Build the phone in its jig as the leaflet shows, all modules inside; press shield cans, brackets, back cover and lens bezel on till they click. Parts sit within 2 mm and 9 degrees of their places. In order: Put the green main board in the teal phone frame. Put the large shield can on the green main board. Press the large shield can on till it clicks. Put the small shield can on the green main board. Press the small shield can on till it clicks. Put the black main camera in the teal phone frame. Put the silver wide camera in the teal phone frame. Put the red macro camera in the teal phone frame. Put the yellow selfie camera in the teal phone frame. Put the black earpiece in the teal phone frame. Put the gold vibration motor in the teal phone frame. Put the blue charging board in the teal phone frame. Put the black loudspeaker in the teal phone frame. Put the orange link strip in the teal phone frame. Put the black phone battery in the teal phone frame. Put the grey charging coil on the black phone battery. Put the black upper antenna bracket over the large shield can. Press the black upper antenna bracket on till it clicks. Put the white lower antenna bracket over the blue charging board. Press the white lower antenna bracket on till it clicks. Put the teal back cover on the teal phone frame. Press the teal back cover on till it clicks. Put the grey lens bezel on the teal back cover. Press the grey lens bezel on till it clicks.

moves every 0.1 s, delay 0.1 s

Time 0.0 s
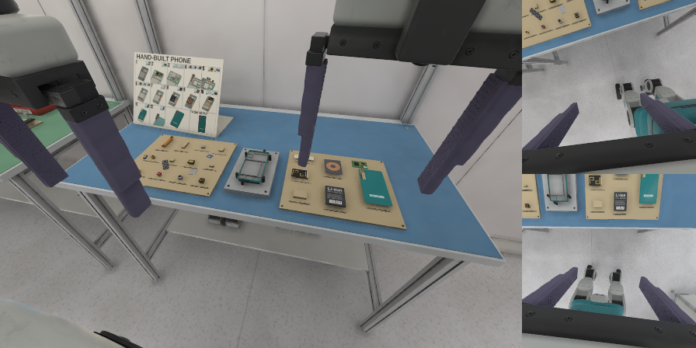C542 R530546301500600500594500466128e589491255 L449551297500600500594500466128e382493263 E520542

hold
B500500503
B500500512
B500500524
R499500500 L499500500 B500500536
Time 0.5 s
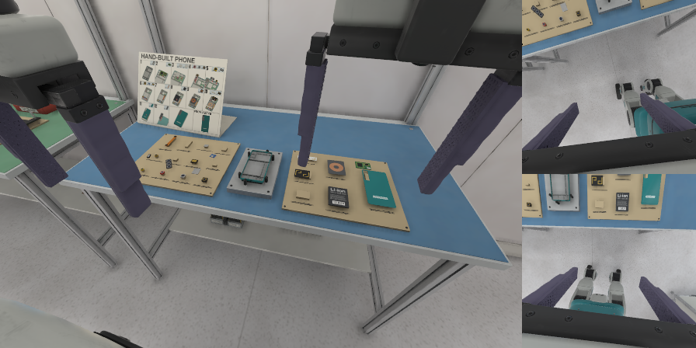C542 R530546301500600500594500466128e589491254 L449551297500600500594500466128e383493264 E520542

B500500547
B500500556
R499500500 B500500564
L499500499 B500500570
